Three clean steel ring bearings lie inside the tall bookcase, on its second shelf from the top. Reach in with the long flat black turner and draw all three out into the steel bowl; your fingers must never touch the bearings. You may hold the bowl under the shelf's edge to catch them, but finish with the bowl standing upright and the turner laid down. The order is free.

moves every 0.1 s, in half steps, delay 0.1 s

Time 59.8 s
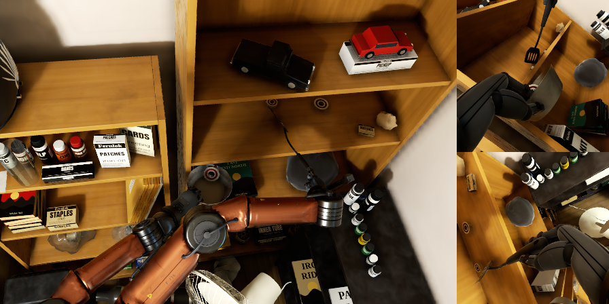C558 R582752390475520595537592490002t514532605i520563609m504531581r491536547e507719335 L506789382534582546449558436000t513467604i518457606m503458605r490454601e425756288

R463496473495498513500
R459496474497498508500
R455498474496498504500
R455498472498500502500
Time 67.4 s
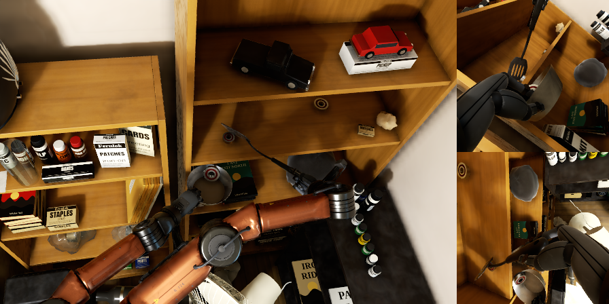C558 R571748388435525572540592505001t516532605i520563609m505528574r491536547e518725328 L506789382534582546449558436000t513467604i518457606m503458605r490454601e425756288

R497498488500494500500
hold
R498498496500498500500 Lm501509494
hold
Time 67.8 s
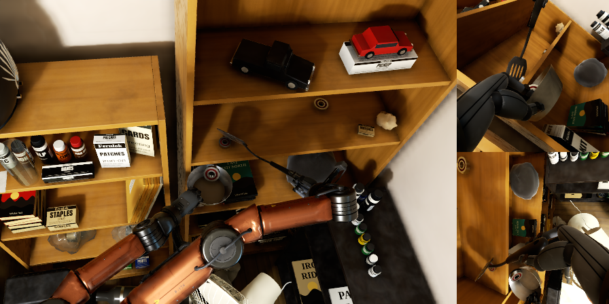C558 R570748387433525570540592506001t516532605i520563609m505528574r491536547e519725327 L506789382534582546449558436000t513467604i518457606m502458605r490454601e425756288

hold
hold
R498498500
R498500502500498500500 L500498500500500500500
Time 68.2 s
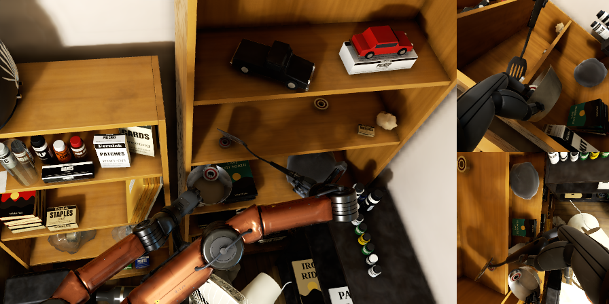C558 R570748387433525570540592506001t516532605i520563609m505527574r491536547e519725327 L506789381534582546449558436000t513467604i518457606m502458605r490455601e425756288

R498500500500496500500 L502498500498500500500
R498498496500494500500 L504496500496500502500
R495498492500492500500 L502496500496498502500
R495498490500492500500 L502498500496498502500
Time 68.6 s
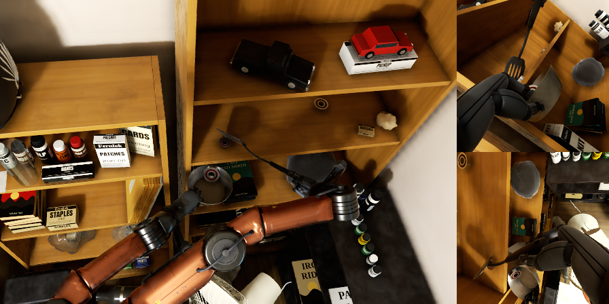C558 R570748386430525567540592507001t516532605i520563609m506527574r491536547e521727326 L506789381533584544448555434000t513467604i518457606m502458605r490455601e427754288

R493498489500490500500
R495498486500490502500
R496498484500492502500 L500496500500500500500
R496498482500494500500
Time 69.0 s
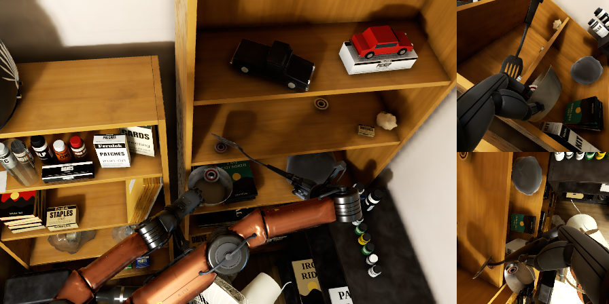C558 R569748384426524562538592510001t516532605i520563609m506527574r491536547e523728324 L507789381532585543448553433000t513467604i518457606m502458605r490455601e429754287

R496498484500494500500
R495500486500494500500
R497500486500494500500
R497498486
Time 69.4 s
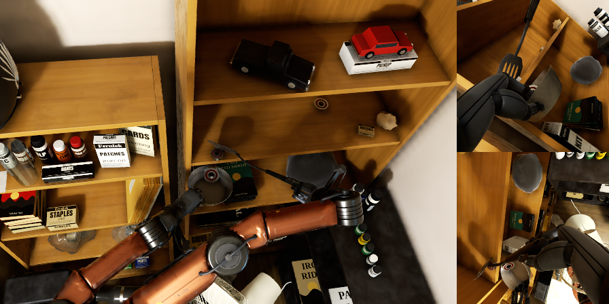C558 R568748381423525559538592511001t516532605i519563609m506527573r491536547e522727324 L507789381532585542448553433000t513467604i518457606m502458605r490455601e429754287

R496498484500498500500
R494498482
R492498483
R493498485
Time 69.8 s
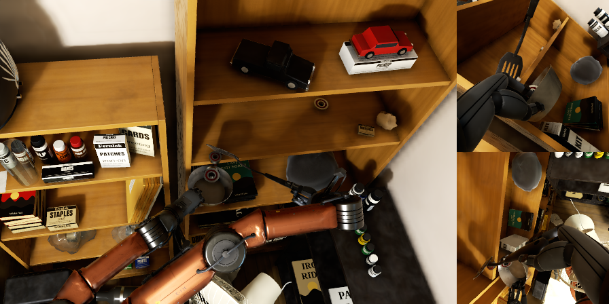C558 R567748377423524559538592512001t516532605i519563609m506527573r491536547e520725326 L507789381532585542448553433000t513467604i518457606m502458605r490455601e429754287

R497498488
R499498494498498500500e499494492
R500500496e501496492
hold
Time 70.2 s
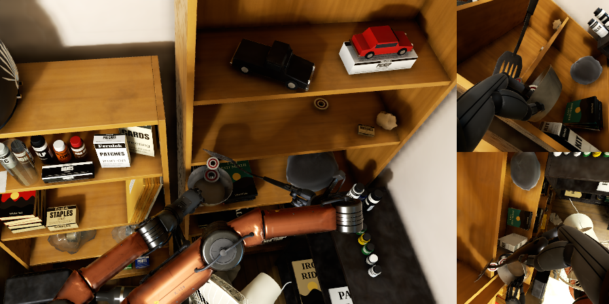C558 R567748376423525558538592511001t516532605i519563609m506527573r491536547e519723325 L507789381532585542448553433000t513467604i518457606m502458605r490455601e429754287

hold
hold
R498498498498502502500
R498500496496506504500
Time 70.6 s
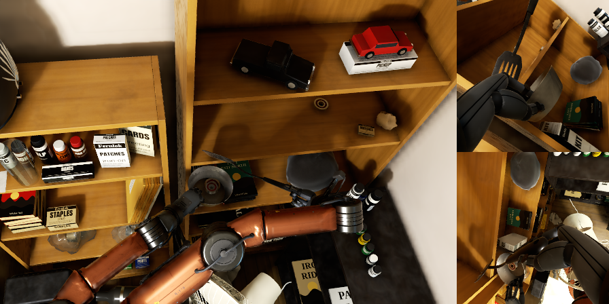C558 R567748376423525559538592511001t516532605i519563609m506527573r491536547e519723325 L507789381532585542448553433000t513467604i518457606m502458605r490455601e429754287

R497502494491512509500e494486499
R495502492487518513500
R495500490486524517500e488480499
R497502488488528519500e486478499
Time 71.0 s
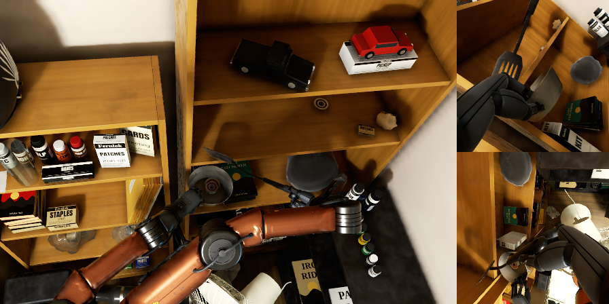C558 R566749375429523566529596498001t516532605i519563609m506527573r491536547e517720326 L507789381532585542448553433000t513467604i518457606m502458605r490455601e429754287

R499500486492532521500
R499498486496536520500
R499496486500540518500
R497494488502540518500
